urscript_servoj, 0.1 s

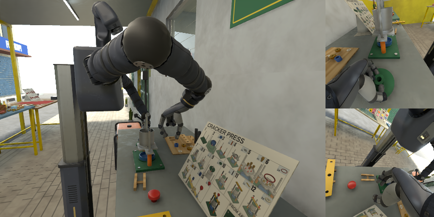R joints 109 69 -123 120 -54 79 77, 318 -265 252, 0 0 -100, -80 61 0, 32, tips 15 23 125, 24 70 125, 7 70 126, -10 40 66, -21 39 59. L joints 49 73 -108 104 136 -30 -74, 244 255 12, -41 -22 -88, -46 89 0, 18, tips 17 -23 106, 17 -68 107, 6 -44 74, -9 -40 66, -21 -39 59. Torso joints 850. Base. Camera 162 -871 466, 20 97 -17, 98 -20 1
servoj([1.9055, 1.2063, -2.1451, 2.0883, -0.9383, 1.3846, 1.3429]) # right
rq_move(170) # right
set_thumb([0.015, 0.023, 0.125]) # right
set_index([0.024, 0.070, 0.125]) # right
set_middle([0.007, 0.070, 0.126]) # right
set_ring([-0.010, 0.040, 0.066]) # right
set_little([-0.021, 0.039, 0.059]) # right
servoj([0.8576, 1.2739, -1.8896, 1.8172, 2.3666, -0.5166, -1.2850]) # left
rq_move(207) # left
set_thumb([0.017, -0.023, 0.106]) # left
set_index([0.017, -0.068, 0.107]) # left
set_middle([0.006, -0.044, 0.074]) # left
set_ring([-0.009, -0.040, 0.066]) # left
set_little([-0.021, -0.039, 0.059]) # left
set_torso([0.850])
set_base([0.000, 0.000, 0.0000])

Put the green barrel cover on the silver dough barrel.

set_ring([-0.010, 0.040, 0.065]) # right
set_little([-0.021, 0.038, 0.059]) # right
servoj([0.8579, 1.2744, -1.8905, 1.8178, 2.3655, -0.5161, -1.2839]) # left
rq_move(216) # left
set_thumb([0.018, -0.026, 0.106]) # left
set_index([0.018, -0.064, 0.107]) # left
set_ring([-0.009, -0.040, 0.065]) # left
set_base([0.000, 0.000, -0.0001])
